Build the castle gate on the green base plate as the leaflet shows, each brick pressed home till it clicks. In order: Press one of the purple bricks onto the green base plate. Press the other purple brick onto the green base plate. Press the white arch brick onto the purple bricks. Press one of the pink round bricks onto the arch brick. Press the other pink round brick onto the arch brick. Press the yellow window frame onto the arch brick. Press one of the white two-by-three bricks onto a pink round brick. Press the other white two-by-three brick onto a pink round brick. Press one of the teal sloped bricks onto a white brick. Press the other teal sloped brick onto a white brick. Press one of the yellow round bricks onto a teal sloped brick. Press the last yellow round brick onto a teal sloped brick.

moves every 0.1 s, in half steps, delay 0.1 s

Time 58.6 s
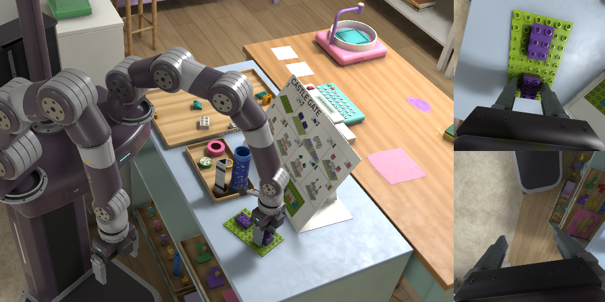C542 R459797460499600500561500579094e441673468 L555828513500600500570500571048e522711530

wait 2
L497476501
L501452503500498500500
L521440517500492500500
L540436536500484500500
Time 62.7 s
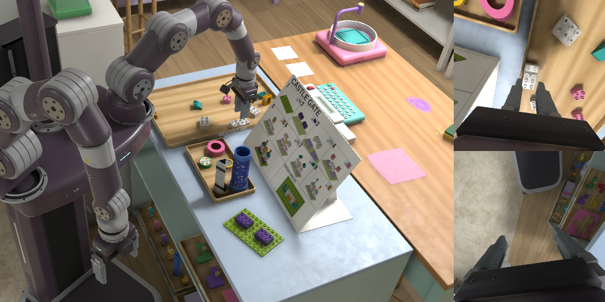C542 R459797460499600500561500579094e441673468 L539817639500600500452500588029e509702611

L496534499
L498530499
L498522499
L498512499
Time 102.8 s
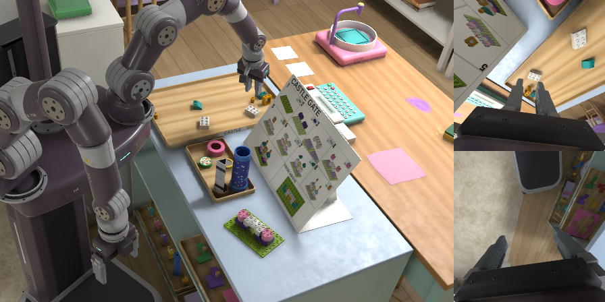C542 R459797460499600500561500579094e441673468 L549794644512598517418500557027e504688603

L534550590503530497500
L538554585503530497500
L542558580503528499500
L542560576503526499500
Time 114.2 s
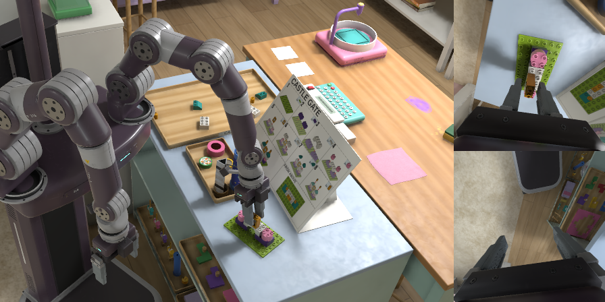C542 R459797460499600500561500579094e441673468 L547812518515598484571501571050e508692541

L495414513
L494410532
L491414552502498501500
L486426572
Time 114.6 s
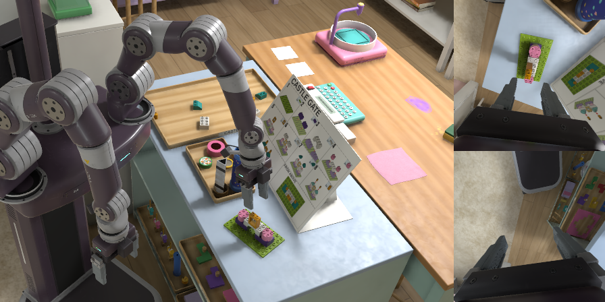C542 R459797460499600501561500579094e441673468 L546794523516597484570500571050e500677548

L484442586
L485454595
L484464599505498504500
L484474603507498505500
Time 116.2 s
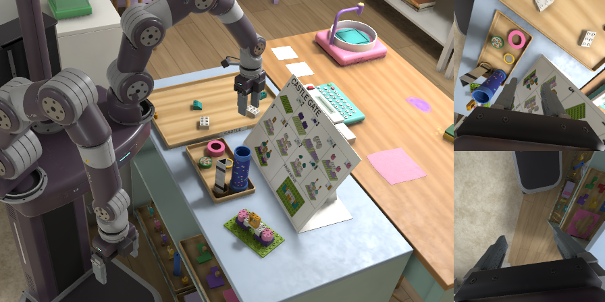C542 R459797460499600500561500579094e441673468 L542786610504600495567501574050e500678591

L512538597507498505500
L513544595507498505500
L515548591507498503500
L515554589
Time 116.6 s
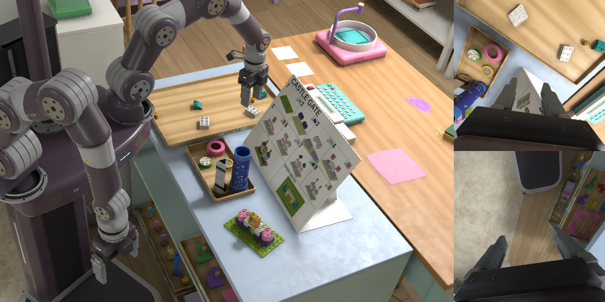C542 R459797460499600500561500579094e441673468 L546795631500600498566502575050e506691603

L515558585504498500500
L516564581
L515566574
L511560560
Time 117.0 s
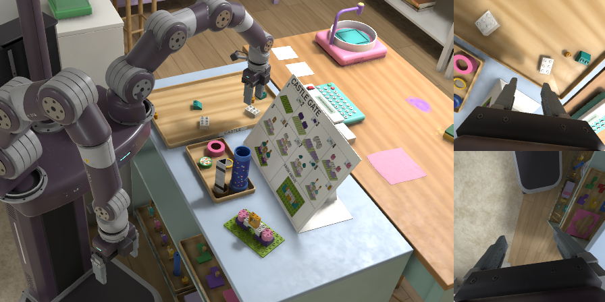C542 R459797460499600500561500579094e441673468 L549808649499600499565502576050e510710614

L507546543
L505530526
L503518514
hold
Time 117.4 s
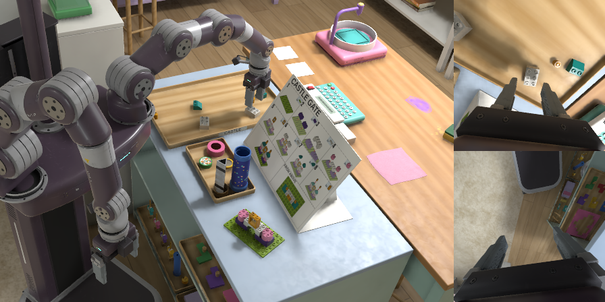C542 R459797460499600500561500579094e441673468 L551818657499600499565501576050e511721617

L497502501
hold
hold
hold
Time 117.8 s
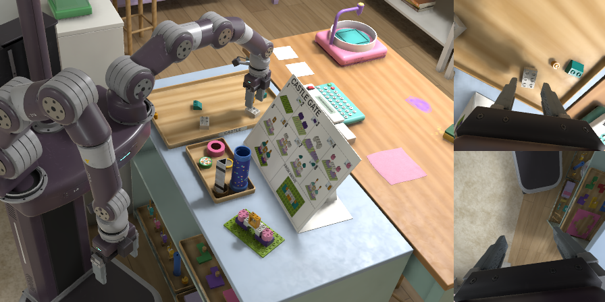C542 R459797460499600500561500579094e441673468 L551819657500600500565500576050e511721618

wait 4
L500496500
hold
hold
L497498497
hold
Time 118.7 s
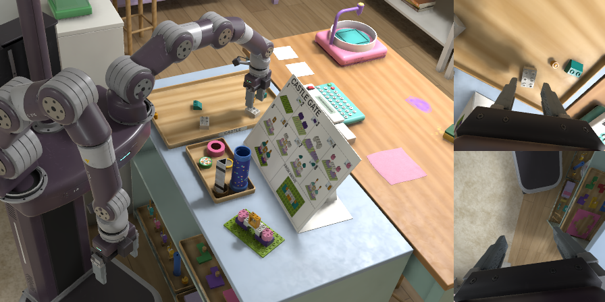C542 R459797460499600500561500579094e441673468 L551818657500600500565500576050e511721617

L498500499
L496516499500498500500
L495532496
L497538497
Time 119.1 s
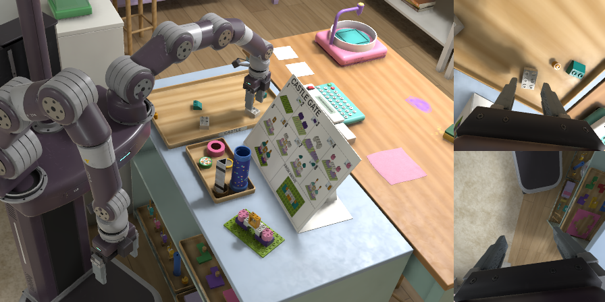C542 R459797460499600500561500579094e441673468 L551822657500600500565500576050e511724618

L498536499
L498526499
L498514499
hold
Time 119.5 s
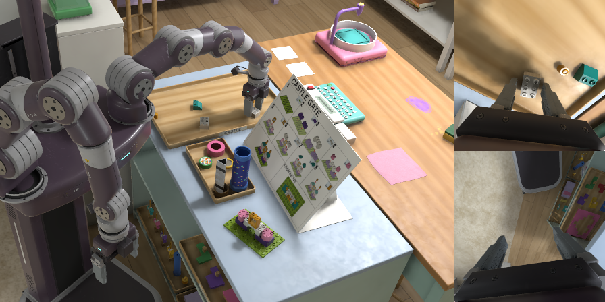C542 R459797460499600500561500579094e441673468 L551829657500600500565500576050e511729618

hold
L498498499500500500460
L498498499500500500460
L498498499500500500467
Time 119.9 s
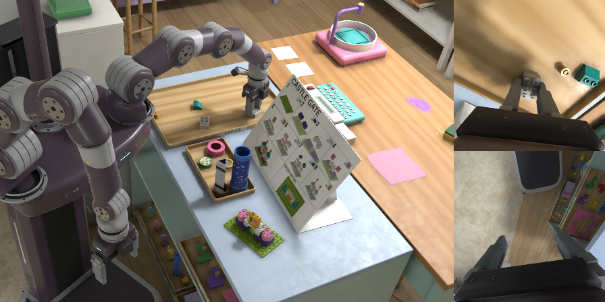C542 R459797460499600500561500579094e441673468 L551829657500600500565500576031e511730618

hold
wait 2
L498474499
L497450497
L492430482
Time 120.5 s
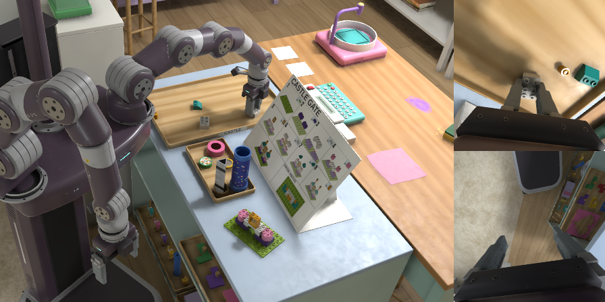C542 R459797460499600500561500579094e441673468 L551827657500600500565500576031e511728618

L486422463
L481422442
L477430425499502502500
L476436418
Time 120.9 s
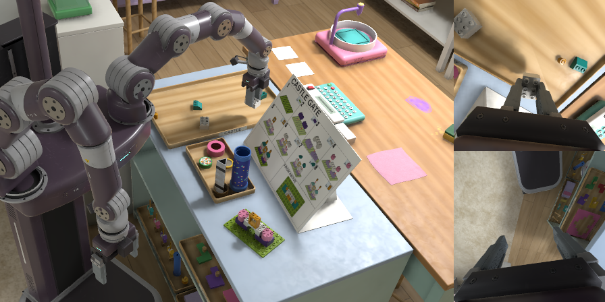C542 R459797460499600500561500579094e441673468 L548810648500600501565499576031e509704610

L475440414497502501500
L475444409
L475448409497502501500
L476450405
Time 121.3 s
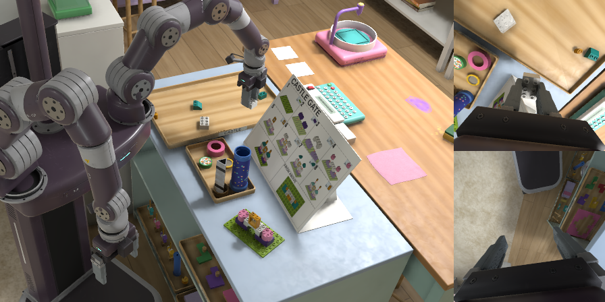C542 R459797460499600500561500579094e441673468 L543797629500600501566499576031e504687598

L478452406497502501500
L480454405497502501500
L482458401497502503500
L484460400
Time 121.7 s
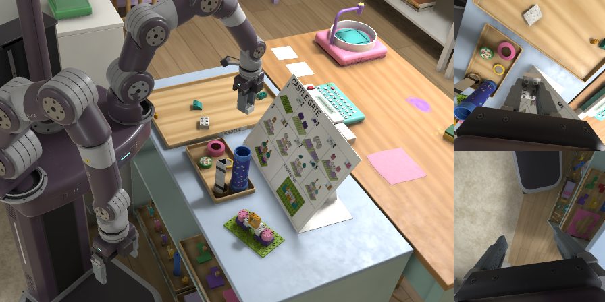C542 R459797460499600500561500579094e441673468 L539787609500600501566499575031e498676585

L486464401497502501500
L488468397
L490470396497504501500
L495474395
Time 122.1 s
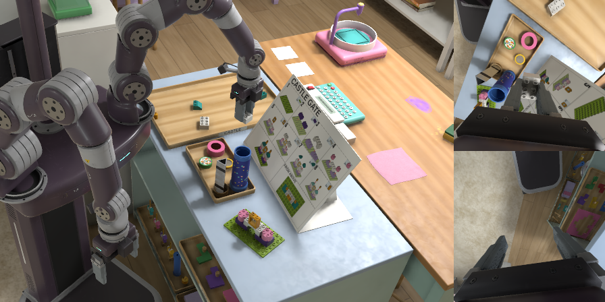C542 R459797460499600500561500579094e441673468 L537780587500600501567499574031e493669573

L497478394
L499484395
L502490394498502499500
L504500393
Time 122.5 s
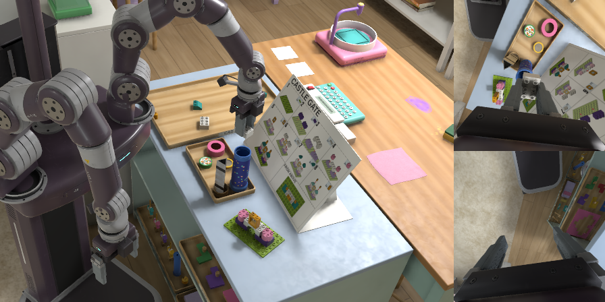C542 R459797460499600500561500579094e441673468 L537776564500600502568499573031e490667562

L508510394496502500500
L509524398496502500500
L509538403
L509556416498502499500
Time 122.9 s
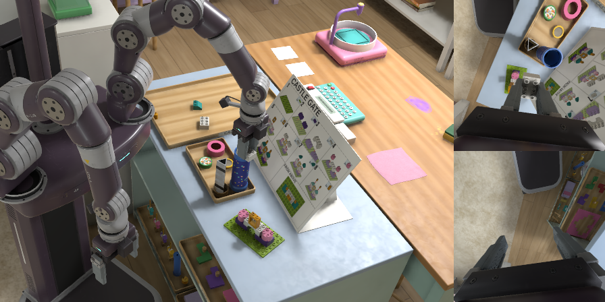C542 R459797460499600500561500579094e441673468 L539780542499600501569500572031e496671552

L507574430
L504588450496502499500
L502594467
L502588484
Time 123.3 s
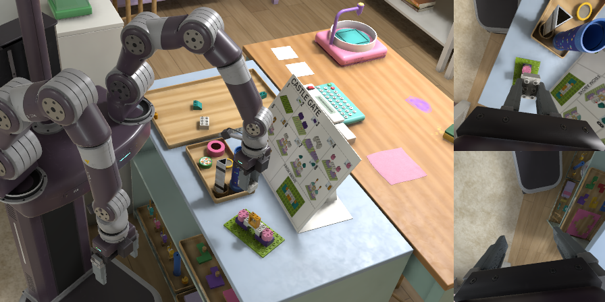C542 R459797460499600500561500579094e441673468 L541797529499600501570500571031e506684543

L500576496
L498558499
L498542499
L498526499
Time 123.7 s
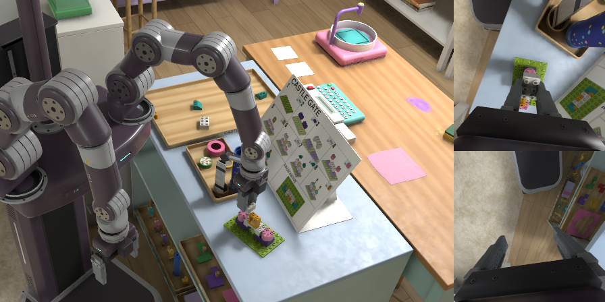C542 R459797460499600500561500579094e441673468 L541812527499600500570500571030e512693540

L497512501
L497504501
hold
hold
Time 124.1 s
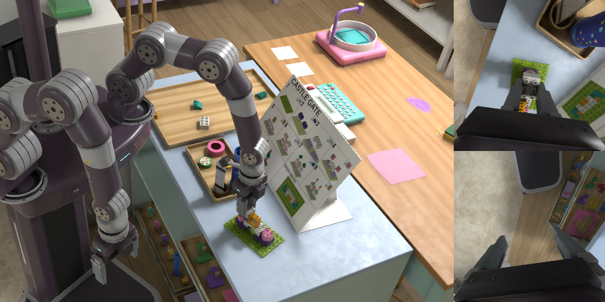C542 R459797460499600500561500579094e441673468 L541815527500600500570500571030e512695540

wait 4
L499500497
L501502496
L501504496
L501506496
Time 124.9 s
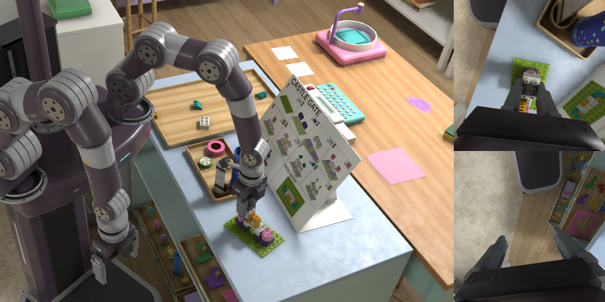C542 R459797460499600500561500579094e441673468 L541816527499600500570500571030e513696539

L501508498
L498508499
L497510501
L497512501
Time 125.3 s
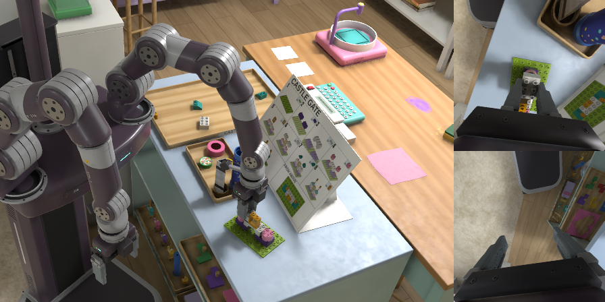C542 R459797460499600500561500579094e441673468 L542818526500600500570500571030e514697539

L497516501
L497518501
L497516501
L497516501
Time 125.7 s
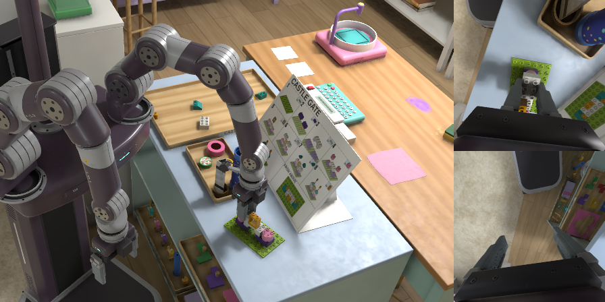C542 R459797460499600500561500579094e442673468 L542819526500600500570500571031e514698539

hold
hold
L500500500
L497500501
hold
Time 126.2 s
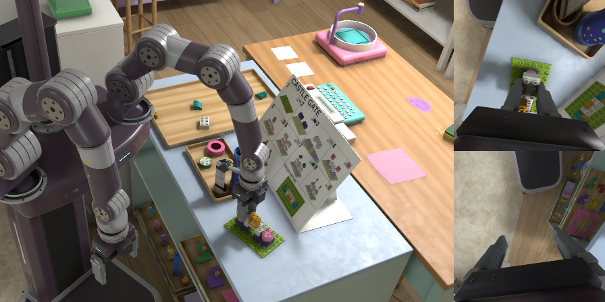C542 R459797460499600500561500579094e441673468 L542819526500600500570500571030e514698539

L495500502500500500518
hold
hold
L500498500
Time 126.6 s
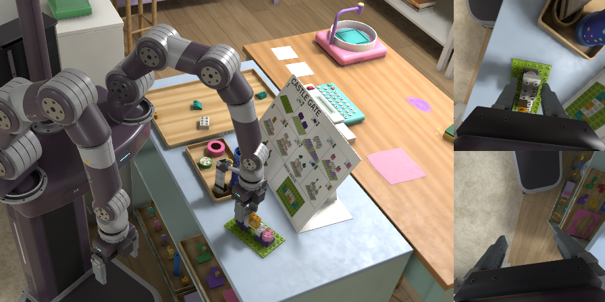C542 R459797460499600500561500579094e441673468 L541819526500600500570500571048e514698539

hold
hold
hold
L497474501
L497448501
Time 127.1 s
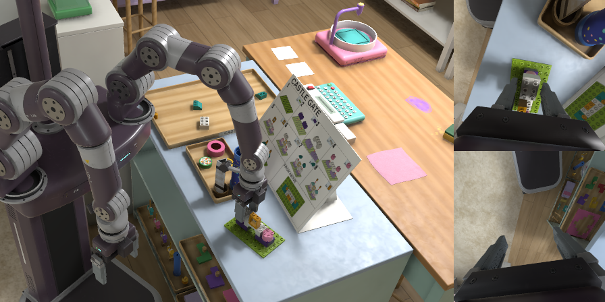C542 R459797460499600500561500579094e441673468 L541818526500600500570500571048e513696539

L495426502
L496410505
L493402519502504501500
L487402536501508503500
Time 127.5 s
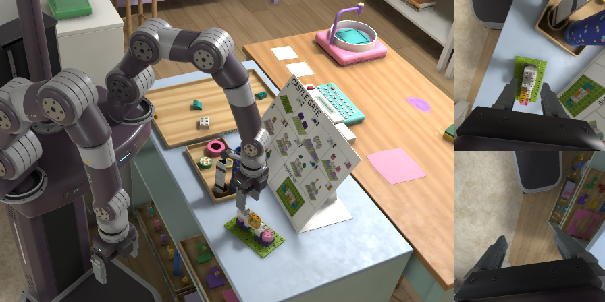C542 R459797460499600500561500579094e441673468 L541801527501600500571500571048e505683543

L481412557501512503500
L475426576502514501500
L473444588502518501500
L470458596501520503500
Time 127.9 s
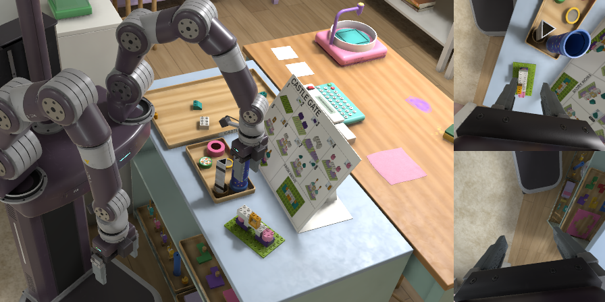C542 R459797460499600501561500579094e441673468 L537784541501600500577500564048e494670554

L468472601501520503500
L467484603502520501500
L467492605502520501500
L464500606504520501500
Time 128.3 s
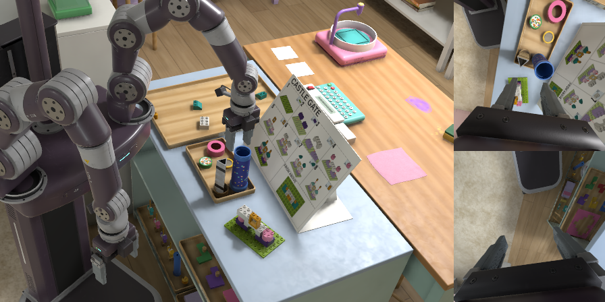C542 R459797460499600501561500579094e441673468 L531779563500600499586501551048e487666565

L464508606504522501500
L467514605504522501500
L467522603504520500500
L468528601503520499500
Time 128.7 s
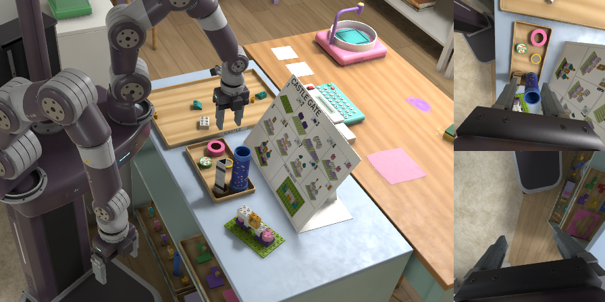C542 R459797460499600501561500579094e441673468 L524781585500600499593501537048e486667575

L468534601502520501500
L467540599504518501500
L468548595504518500500
L470554591504518500500
